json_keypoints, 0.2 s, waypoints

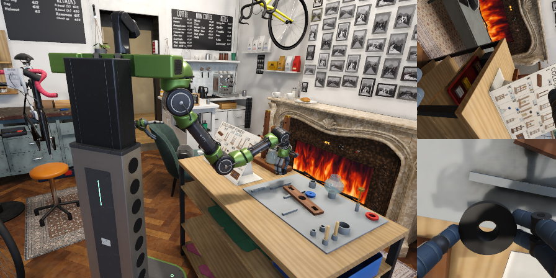R 479 -678 82, 1 0 -100, -89 45 -1, 51, tips 0 -34 145, 12 34 147, -12 33 146. L 610 195 184, 57 -72 -40, -10 -54 84, 126, tips 0 75 145, 12 -74 147, -12 -74 147. Base. Camera -833 -670 657, 90 30 -31, 32 -95 2
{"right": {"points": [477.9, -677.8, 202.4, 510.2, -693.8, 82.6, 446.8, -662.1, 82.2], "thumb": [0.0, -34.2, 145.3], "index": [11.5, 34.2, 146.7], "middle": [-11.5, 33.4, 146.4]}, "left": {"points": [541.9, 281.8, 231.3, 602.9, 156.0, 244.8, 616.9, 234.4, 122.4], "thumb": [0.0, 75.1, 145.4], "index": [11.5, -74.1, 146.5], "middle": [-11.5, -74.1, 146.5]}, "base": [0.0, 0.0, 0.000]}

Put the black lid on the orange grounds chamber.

{"right": {"points": [496.3, -662.8, 260.9, 521.1, -674.8, 140.8, 470.4, -650.7, 141.1], "thumb": [0.0, -24.7, 143.8], "index": [11.5, 26.1, 145.6], "middle": [-11.5, 24.8, 144.7]}, "left": {"points": [541.9, 282.0, 231.1, 602.9, 156.2, 244.7, 617.1, 234.7, 122.3]}, "base": [0.1, 0.1, 0.000]}
